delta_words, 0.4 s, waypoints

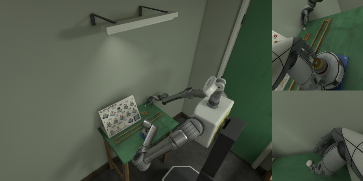R 131 1344 1508, -71 60 -36, -44 1 90, 32, tips 15 27 134, 26 75 135, 7 75 135, -11 44 71. L 106 1288 1042, 0 100 -1, -9 -1 -100, 40, tips 13 -12 129, 16 -90 130, 7 -47 80, -11 -43 71. Camera 1377, -1 61 80, 100 1 0

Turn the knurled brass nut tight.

R away 1 tipaway 0t500500500i500500500m500500500r500500500 L right 12 near 22 tipaway 0 open 1t500500500i501500500m500500499r500500500
